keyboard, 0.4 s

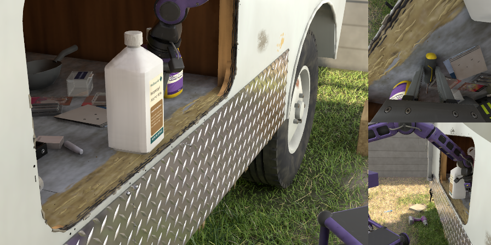R -80 439 1215, -24 94 24, -93 -15 -33, 29. Camera 461, 0 37 93, 100 0 0

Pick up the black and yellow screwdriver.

> r7 x28
